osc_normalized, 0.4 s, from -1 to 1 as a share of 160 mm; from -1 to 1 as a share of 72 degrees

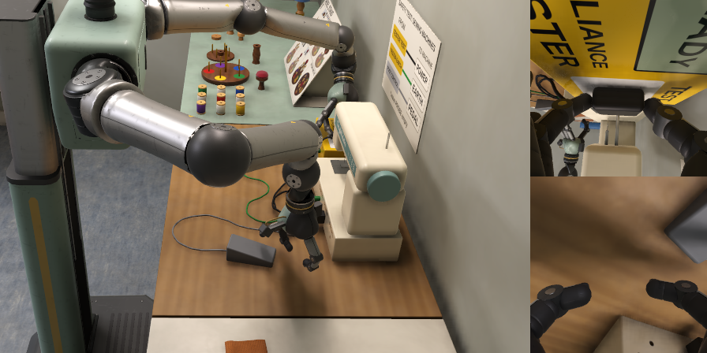R 485 -286 57, 6 3 -100, -50 87 0, 46, tips 0 -32 129, 23 103 129, 0 31 131, -23 102 130. L 686 228 94, -7 -71 -70, 100 -9 0, 46, tips 0 32 144, 23 -82 144, 0 -32 147, -23 -82 144. Base. Camera 259 -1330 953, 11 83 -54, 99 -9 6

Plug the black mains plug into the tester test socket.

[-0.015, 0.499, -0.029, 0.012, 0.034, -0.152, 0.27, 0.000, 0.000, 0.000, 0.000, 0.000, 0.000, 0.000, 0.000, 0.000, 0.000, 0.000, 0.000, -0.193, 0.002, 0.331, 0.089, 0.000, -0.001, -0.19, 0.000, 0.104, 0.007, 0.000, -0.087, -0.054, 0.000, -0.094, 0.001, 0.000, -0.087, -0.054, 0.000, 0.000, 0.000]
